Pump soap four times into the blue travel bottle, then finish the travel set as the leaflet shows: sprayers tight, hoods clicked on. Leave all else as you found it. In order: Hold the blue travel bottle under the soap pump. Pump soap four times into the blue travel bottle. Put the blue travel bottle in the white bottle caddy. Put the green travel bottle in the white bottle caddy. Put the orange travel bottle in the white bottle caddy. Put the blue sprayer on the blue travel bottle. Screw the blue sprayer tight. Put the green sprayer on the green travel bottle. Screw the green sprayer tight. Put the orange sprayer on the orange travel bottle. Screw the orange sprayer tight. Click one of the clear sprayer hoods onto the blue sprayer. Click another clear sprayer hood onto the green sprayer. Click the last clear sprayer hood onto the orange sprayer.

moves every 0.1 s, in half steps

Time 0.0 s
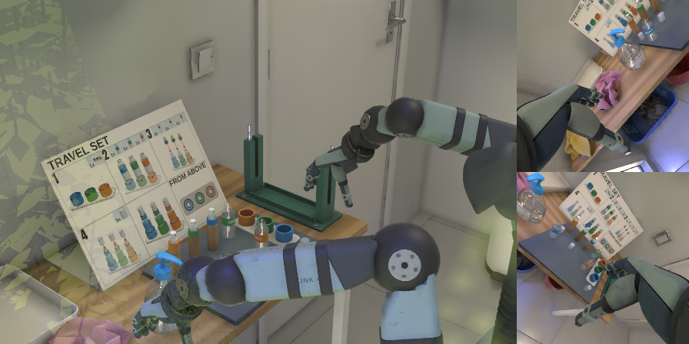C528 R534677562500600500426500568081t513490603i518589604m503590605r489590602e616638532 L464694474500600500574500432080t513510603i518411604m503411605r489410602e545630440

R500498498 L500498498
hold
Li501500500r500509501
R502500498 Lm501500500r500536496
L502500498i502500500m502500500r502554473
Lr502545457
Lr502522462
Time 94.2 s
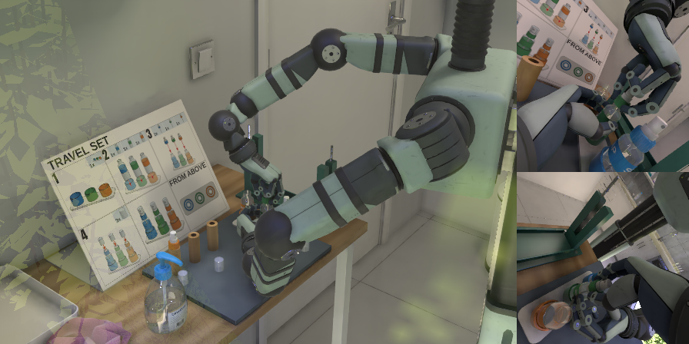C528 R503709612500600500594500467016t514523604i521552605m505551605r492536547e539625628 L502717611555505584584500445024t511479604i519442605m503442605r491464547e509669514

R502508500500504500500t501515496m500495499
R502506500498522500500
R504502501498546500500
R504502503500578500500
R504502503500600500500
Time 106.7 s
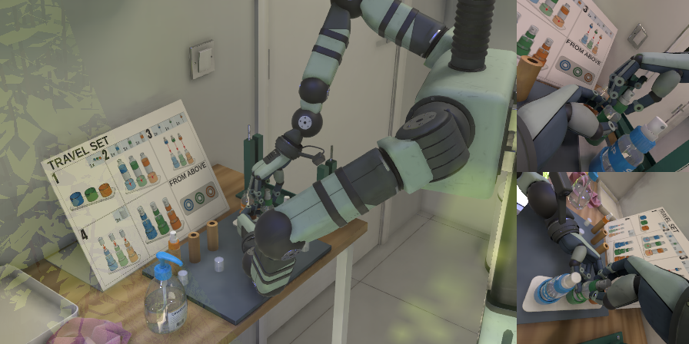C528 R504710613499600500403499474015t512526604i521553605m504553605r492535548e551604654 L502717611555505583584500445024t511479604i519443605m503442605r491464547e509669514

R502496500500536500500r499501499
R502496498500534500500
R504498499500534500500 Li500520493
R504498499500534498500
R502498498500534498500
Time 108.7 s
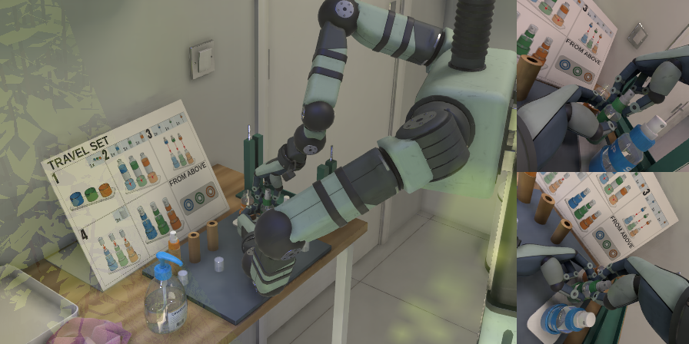C528 R504710613499600500416499554015t510526604i520553605m505553605r491536547e543607630 L503717611555505583583500445024t511478604i520442606m506441606r491464547e509669514

R504498501500500500500 L502498500500500500500
Rt513525490
R502498500 Lt505466483i498520492m499519491
hold
hold
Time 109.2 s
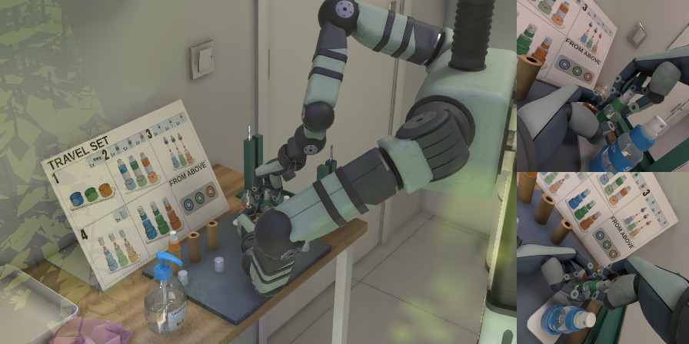C528 R504710613499600501416499554015t511525604i520553605m505553605r491536547e543607630 L503717611556505583583500444024t511478603i520442605m507441606r491464547e509668514

R504498503500488500500t508516495i498492497m500492496 Lt503478493i498513497m499512496
R504498503500474500500t501503500i500499500m500499500 Lt500496500i499502500m499502500
R504498503500470500500t499500500i500501500m500501500 L500498500t500501500i500499500m499500500
R504498501500472500500t500500499 L500498498i500499500m500499500
R502498500500478500500t501500499i500501500m500501500 Li500499500
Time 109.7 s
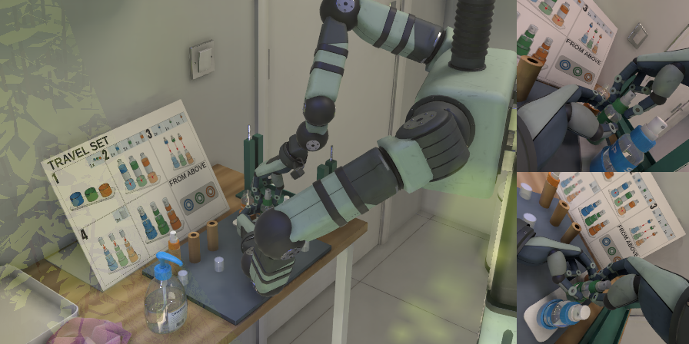C528 R504710613499600501407499537019t510523605i520555605m505554605r491536547e544605635 L502717611556505583583500444028t511481604i520440606m506440607r491464547e509668514

R502498500498486500500t501499500m500501500 Lt500499500i500499500m500499500
R502496500t501496500i500503500m500505500 L500498498t500503500i500496500m500496500
R502490500t501492500i499508499m500508500r500499503 L500498498t501508500i500493499m499493499r500501503
R504474501500500500500i500509500m500508500r501498505 L499498496m499495499r501502505
R504460503498500502500t501500500i500501500m500501500r501498506 L497498491t501504501i500498500m499498499r501502506
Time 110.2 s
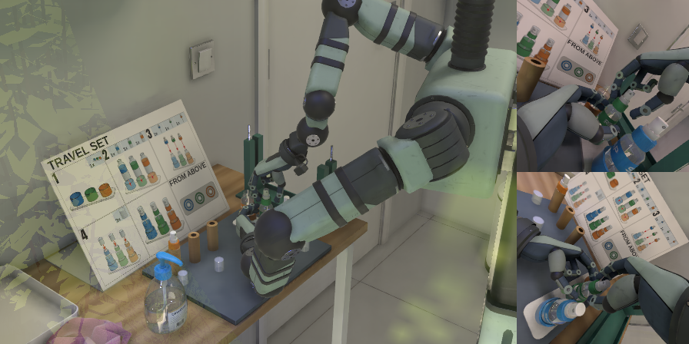C528 R504707613500600500405500531032t511517604i520562605m505562605r491535550e546603637 L502717610555505583583500445040t512487604i520434605m506433606r491465550e509668513

R500452510485500506500t501499500i500501500m500501500r500499505 L489496478r500501505
R497454522468500509500t501497500i500503500m500504500 L479492466498498502500t501497500m500502499r500501504
R492470541451500515500m500504500r500500502 L466476460482492511500t501495500i500502500
R489490555438500519500m500503500 L458456457464486523500t502482497i499508499m500508498r500500499
R488508561430502521500 L448440455449482530500t500499500i500502499m500502500r500500501
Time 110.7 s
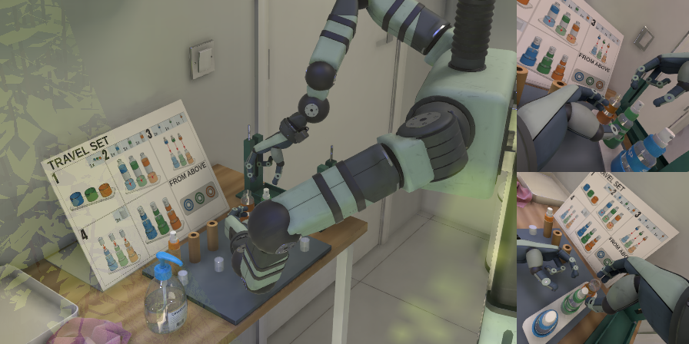C528 R502699619491595469405500531039t512514604i520565605m505565605r492533555e558602665 L494712602550519585586500449033t513482604i520437605m505436604r492466555e506656505

R487518559430502523500 L445436453440480531500t501488498i499508499m500507499r500500499
R487528555429502525500 L439436452436478531500t499508501i500498500m500498501r500500501
R488538549431502526500 L437442452437478529500e508378477
R490548541431502524500 L433448451435478524500
R493556533431502524500 L429454452434476522500
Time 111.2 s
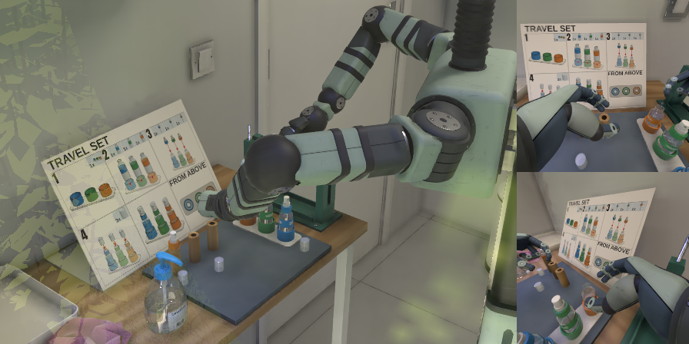C528 R497706630474556421405501532040t512514604i520566605m505566605r492533555e575633688 L478700589523571566595500468033t512483604i519438605m505437605r492466555e506622496

R496560524431500524500 L424462454432476520500
R499560516436500522500 L422472455431476515500
R503546507451500517500 L422484457431476513500
R504530499468502511500 L427498460436478510500
R503514496483502507500 L447512474450482506500
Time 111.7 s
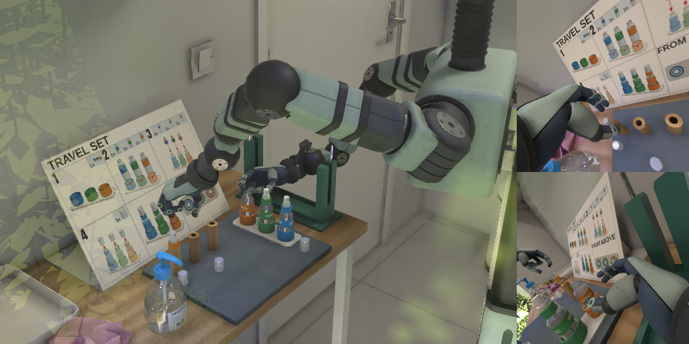C528 R497717634468509406405500532040t512513604i520566605m505566605r492533555e577665681 L457695575502599516599500488035t512485604i520438605m505437605r492466555e506602518

R503506496491502503500 L470520485467488503500
L488518496482494501500
hold
L502502500
hold
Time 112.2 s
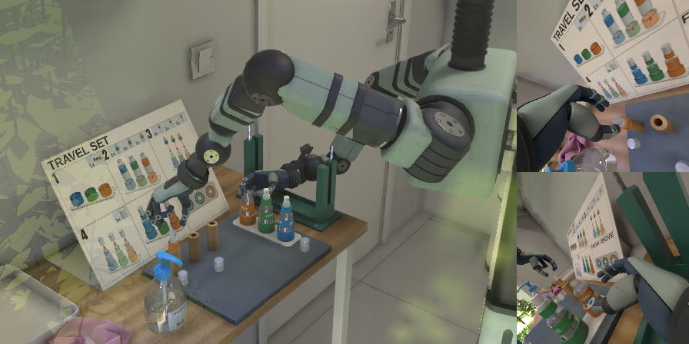C528 R497718634467505406405500533040t512513604i520566605m505566605r492533555e578668679 L453699573501600500600500494035t512485604i520438605m505437605r492466555e505603529

hold
hold
hold
R501498496 L502500498
hold
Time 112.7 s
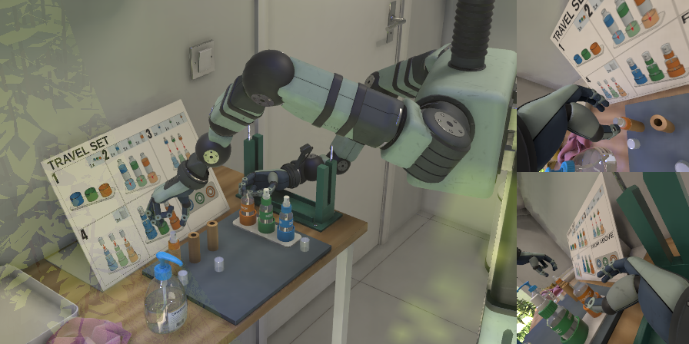C528 R497718634467505406405500533040t512513604i520566605m505566605r492533555e578668679 L453699573500600500600500494035t512485604i520438605m505437605r492466555e505603529

hold
L500498498
hold
R500500498 L502500498
R496502487 L505512495500498502500
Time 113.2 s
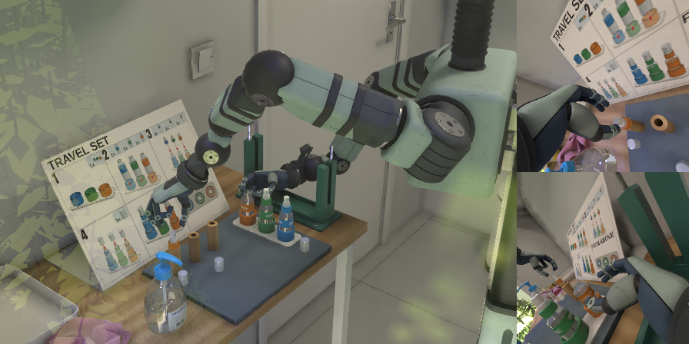C528 R496718633467505406405500533040t512513604i520566605m505566605r492533555e578668679 L453699573501600500600500494035t512485604i520438605m505437605r492466555e505603529

R492502476500498502500 L507526491
R487502466 L507538491498498502500
R486502459 L505544495t500498500i500501500m500501500
R488502462 L503542496t501495500m500502500
R493502469 L502534498t501485497i500506499m500506498r500500498
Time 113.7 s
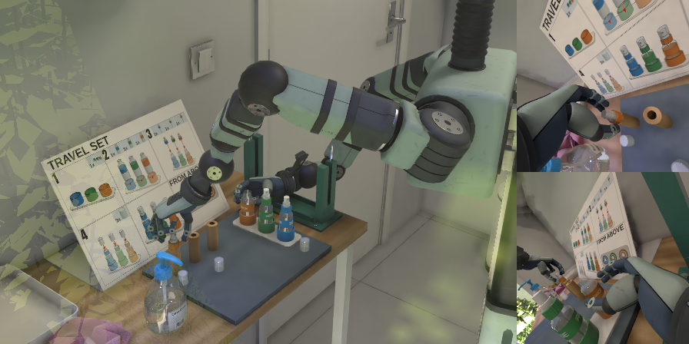C528 R493719625468505405405500532040t512513604i520566605m505566605r492533555e574670675 L454708572500600499600500495032t512483604i520438605m505438605r492466555e503609531

R497500481 L502520498t500498500i500501500m500502500r500500501
R500498490 Lt500498501i500504501m500504501r500500501
Lt500500501r500500501
Li500504500m500504500
Rt500502500i500498500m500499500 Lt500496500i500506500m500505500
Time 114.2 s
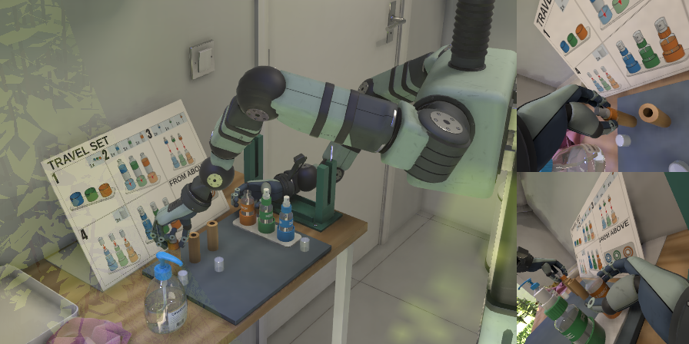C528 R492719623468505405405500532040t512513604i520566605m505566605r492533555e573671674 L454711571499600499600501495021t513477604i520443606m505443605r492466556e502611532

R502498500t500506500i500495500m500495500 L502500500t501487497i500508498m500507498r500500499
Rt500509500i500492500m500492500 Lt503473488i498514495m499512494r500500497
Rt500505500i500492500m500490500 Lt505462479i497519492m499517491
Rt500501500m500495500 L502498498t505465481m499515492
Rt501507499m500498499 Lt505466481i497523491m500517492r500500498
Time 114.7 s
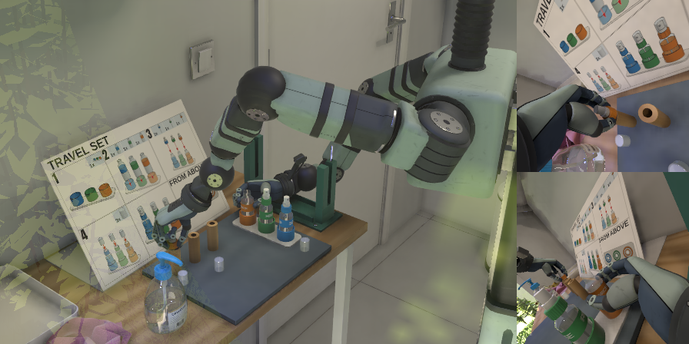C528 R492719623468505405405500532028t512518605i520558606m505558606r492533555e573671674 L454711572499600499600501495014t512472603i519444605m504447604r492466553e502611532

Rt503524493i499491497m500492496r500501498 Lt504472486i498520493m500514494r500500498
Rt505538484i498484494m499485493r500500497 Lt503477490i500517494m500511495r500500498
Rt505539481i497481493m499482492 Lt502479492i501516495m499510496r500500498
Rt505539481i497479493m499481492r500500498 Lt501482493i500514496m500508496r500500498
Rr500500498 Lt501485494i499512496m500507497r500500498
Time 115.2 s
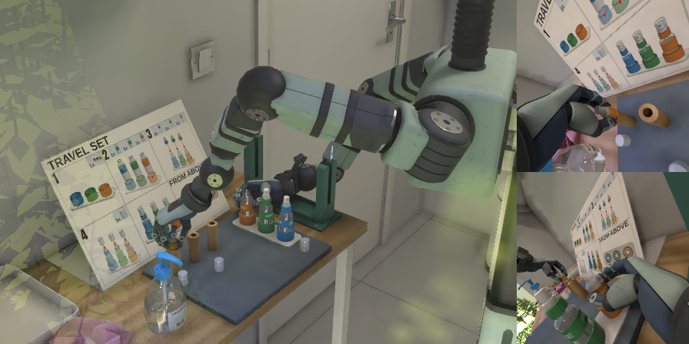C528 R492719623468505405405500532024t513521604i519558605m505558605r492534552e573671674 L454711572499600499600501495014t513473604i520444606m505447605r492466550e502611532

Ri498478492r500500498 Lt501486495i499510497m500506498r500499498
Rr500500498 Lt502487496m499505498
Lt503483494i498511497m499507497r500499499
Rr500501498 Lt504480492i498512496m499508496r500499499
Lt504479492i498513496m500509496
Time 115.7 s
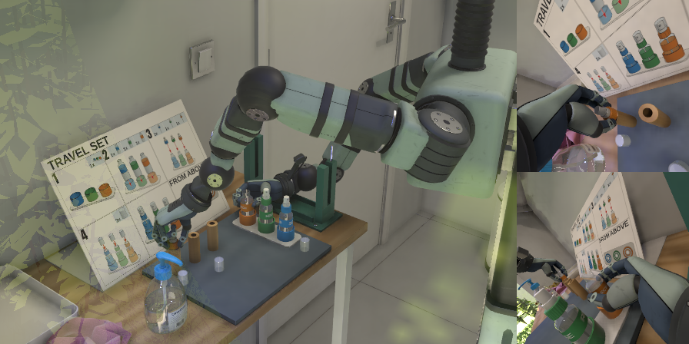C528 R492719623468505405405500532024t513521604i518558605m506558605r492534549e573671674 L454711572499600499600501495015t512474604i521445605m505448604r492465548e502611532

Lt504477491i497514495r500499499
Rt504538480r500501499 L502496498t504478492
L502478498t503481493i497512496m500507497
L502456500t503484494i498511496m500506498e506478487
L502438500t502485495i499510497m500505498
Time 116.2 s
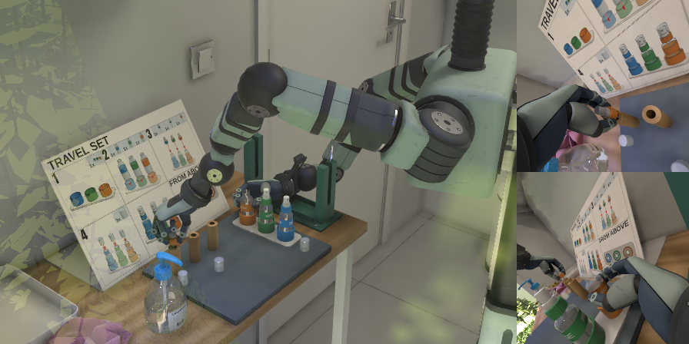C528 R492719623468505405405500532024t513521604i518558605m506558605r492535548e573671674 L454707572499600499600501495015t513474604i520445605m505448604r492464547e503608530

L504430503t502486496m500504499
L514424516500496500500t502487496i499509498
L529428535500492500500t502488496m500503499
L553446563500488500500t502487496m500504498
L569464588500486500500t502488496
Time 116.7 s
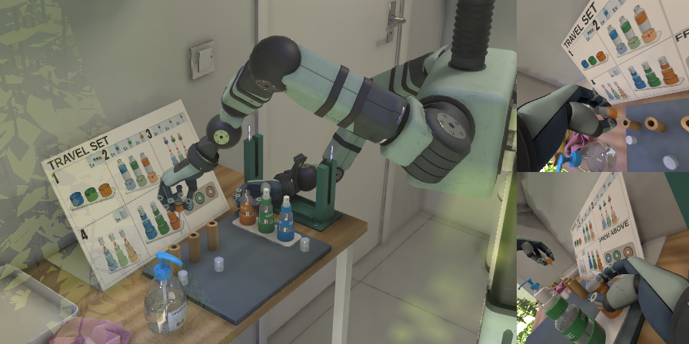C528 R492719623468505405405500532024t513522604i518558605m506558605r492536548e573671674 L459690578499600500600501500015t513474604i520444606m505447605r492464547e508597534

L580478600500486500500t502487496
L579482602500484500500
L581488600500484500500
L580492598500484500500
L580498596500486500500
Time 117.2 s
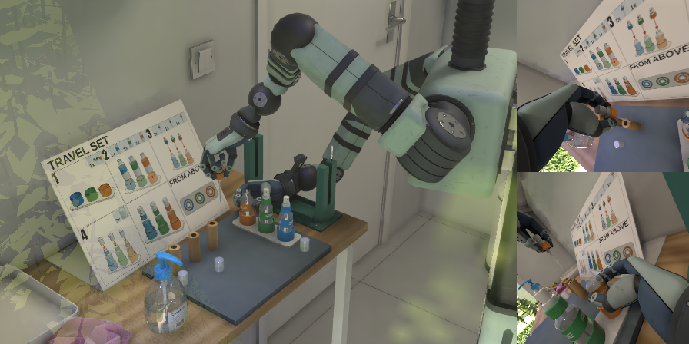C528 R492719623468505405405500532024t513522604i518558605m506558605r492536548e573671674 L480686605499600500599501514015t513474604i520444606m505447604r492464547e518597560

L575502591500486500500e550534593
L558508570500488500500
L540512545500492500500t502486496i498511497
L519508521
L507504505t502485495
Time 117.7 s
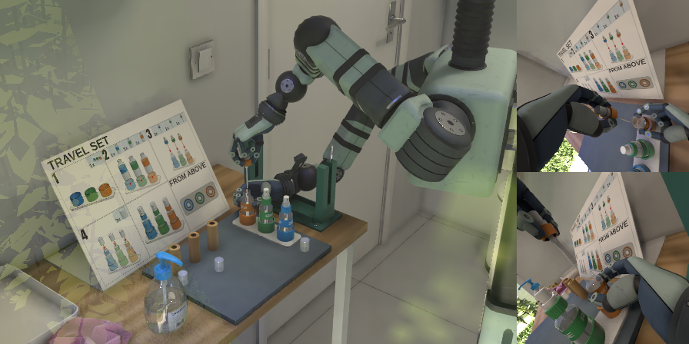C528 R492719623468505405405500532024t513522604i518558605m506558605r492536548e573671674 L493688621500600499597501523015t513474604i520445606m505447604r492464547e528603576

L500500498502500500500
hold
hold
Rt503538481i499479492m498480491r500501499
hold
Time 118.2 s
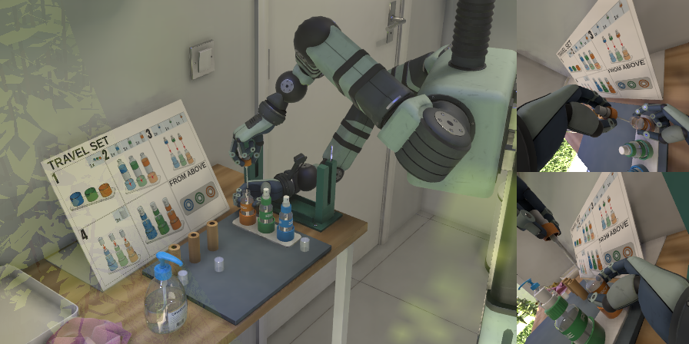C528 R492719623468505405405500532024t512522604i519558605m505558605r492536548e573671674 L493688621500600500597500523015t513474604i520445606m505447604r492464547e528603576

hold
L501498494
L501498492
hold
hold
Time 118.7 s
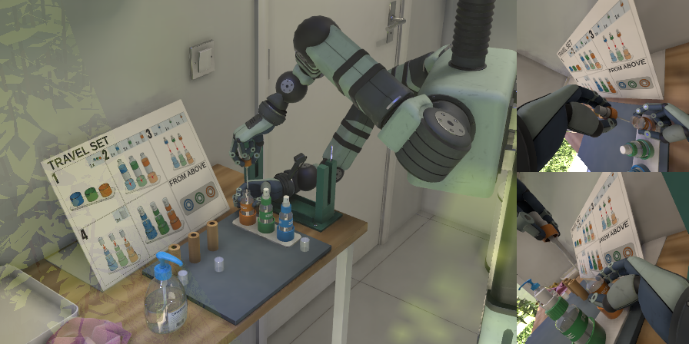C528 R492719623468504405405499532024t511521604i519558605m502558605r492536547e573671674 L493688621499600500597501523015t513474604i520445606m505447604r492464547e527603576

hold
L499502504
L497506508
L499514506
L500520500
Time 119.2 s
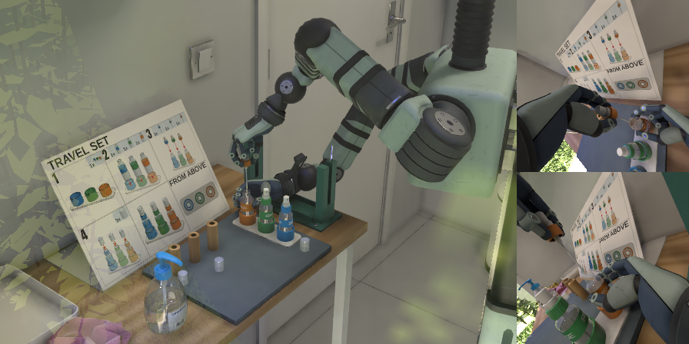C528 R492719623468504405405499532024t511521604i519558605m502558605r492536547e573671674 L492690622500600500597500523015t513474604i520445606m505447604r492464547e528605577

L501534494
L501546494
L503552494
L503550494e491542509
L503540496e489538504
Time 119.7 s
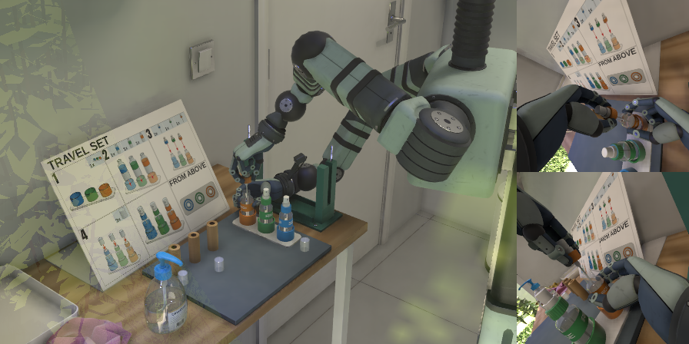C528 R492719623468504405405499532024t511521604i519558605m502558605r492536547e573671674 L492701622500600500597500523015t513474604i520445606m505447604r492464547e526612579

L503528496
L503514496
hold
L501500496
Li499511496m500503499
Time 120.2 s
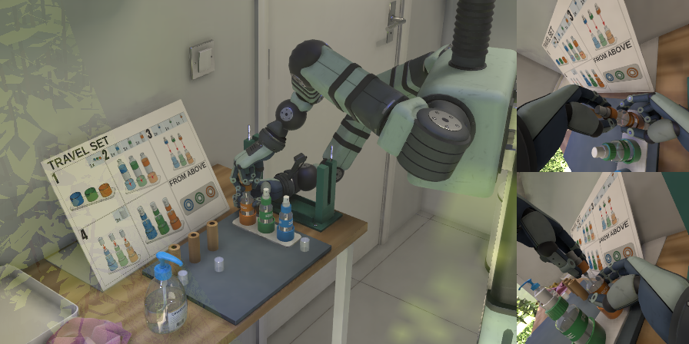C528 R492719623468504405405499532024t511521604i519558605m502558605r492536547e573671674 L493705622500600500597500523015t513474604i520445606m505447604r492464547e525616580

hold
hold
L500500498
L498504498
Li498512496m500504499
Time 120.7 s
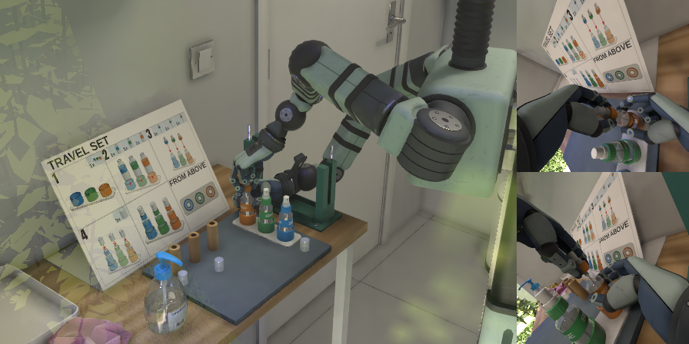C528 R492719623468504405405499532024t511521604i519558605m502558605r492536547e573671674 L492706622500600500597500523015t512474604i520445605m505447605r492464547e525616580

L500504498
Rt503538481 L500504498
L501506496t503484495
L501506496
hold
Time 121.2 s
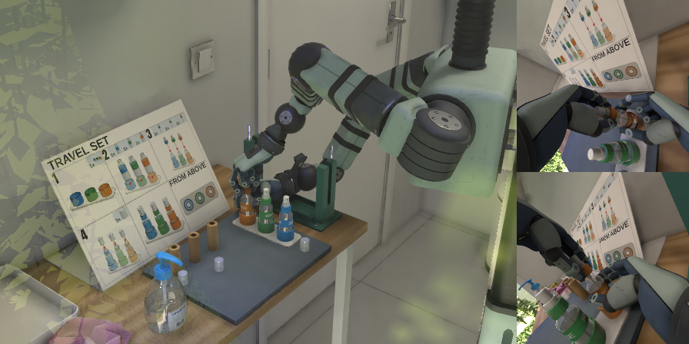C528 R492719623468504405405499532024t511522604i519558605m502558605r492536547e573671674 L492707621500600500597500523015t512474604i520445605m505447605r492464547e525617580

hold
hold
L502504498
L502508498500504500500t504486495i498511496
L500506498500522500500m500503499
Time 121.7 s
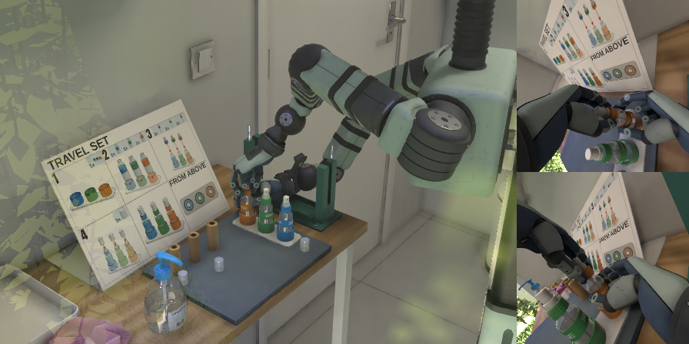C528 R492719623468504405405500532024t511522604i519558605m502558605r492536547e573670674 L492708622499600500598501522015t512474604i520445605m505447605r492464547e525618580

L501502496500546500500i498510497e465488464
L499502496500576498500
L498502498500600498500t502486496m500502500
L500502498500612498500e447460411
L502502498500614498500
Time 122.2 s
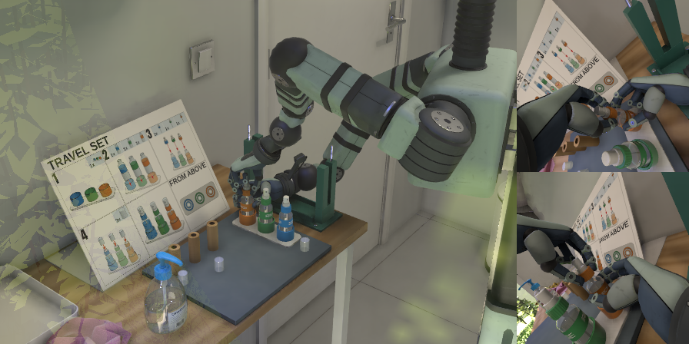C528 R492719623468505405405500532024t510521604i519558605m502558605r492536547e573671674 L492709621500600499589500455016t514474604i520445605m505447605r492464547e514610565

L502502498500614498500
L502502498500614498500
L504504499500614498500
L504504499500616498500e478530472
L505504497500616498500
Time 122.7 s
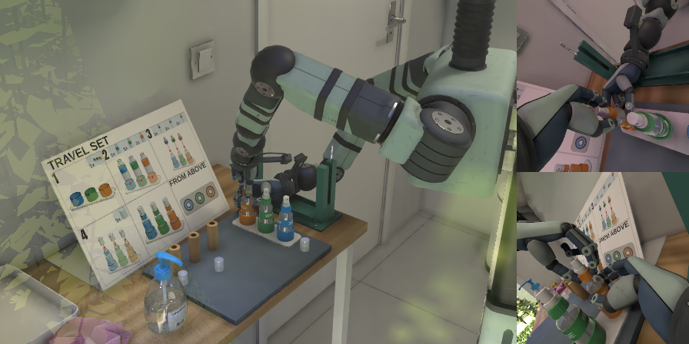C528 R492719623468505405405500532024t510521604i519557605m502558605r492536547e573670674 L492708622499600499510499401016t513474604i520445605m505447605r492464547e507609550

L505504497500614498500
L505504497500614498500
L507504497498616498500
L507504497498616498500
L505502495498612498500t501490497i499508498m500502499
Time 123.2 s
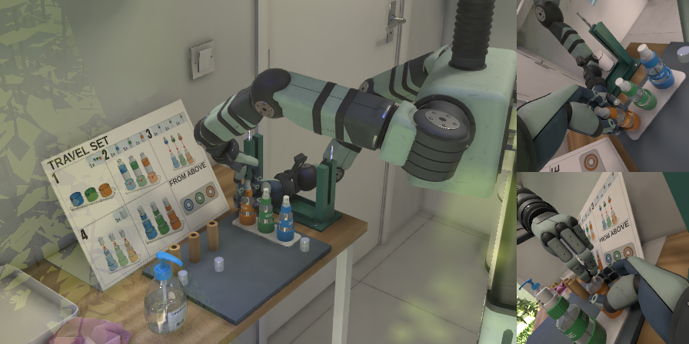C528 R492719623468504405405500532024t510521604i519557605m502557605r492536547e573670674 L492709622499600500421499439016t513474604i520445605m505447605r492464547e508624560

L505502495498592498500t501496499i500502499m500501500
L505502495498568500500t500501500i500499500m500499500e535586546
L505502495500536500500
L505502495500508500500t500501500i500499500m500499500
L503502492500478500500i500499500m500498500
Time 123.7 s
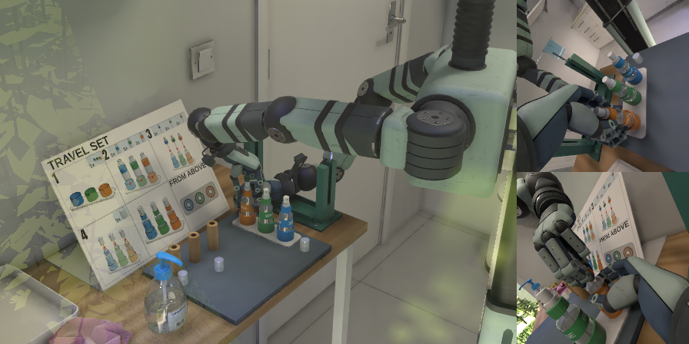C528 R492719623468504405405500532024t510521604i519557605m502557605r492536547e573670674 L492709622499600500401499484019t513477604i520444605m505446605r492464547e513640569

L503500492500452500500t501502500i500497500m500496500
L503498494500426500500t501506500i500495500m500492500r500501502
L503498496500404500500t501506500m500493500r500502505
L501496496500394500500t500504500i500498500m500496500r500502506
L500496498502390500500t499501500r500501505e485432441
